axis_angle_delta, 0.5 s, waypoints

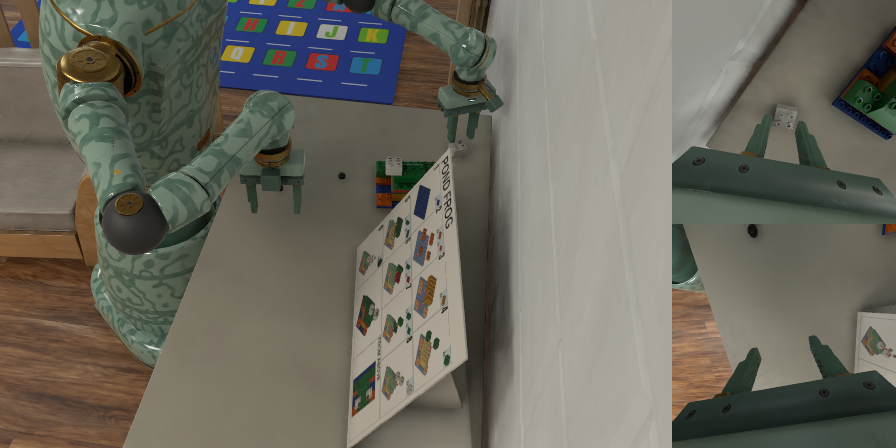R 416 -200 853, 0 0 -100, 95 30 0, 68. L 684 195 791, 1 -1 -100, -80 -59 0, 34. Base. Camera 838 -1077 1790, -23 66 -71, 94 33 0

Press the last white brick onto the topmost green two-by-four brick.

right position: 0.0 0.0 0.0
left position: -0.2 0.1 -2.0; rotation: -0.28 0.96 0.01 0.5; gripper: 3.0
base: 0.0 0.0 0.0
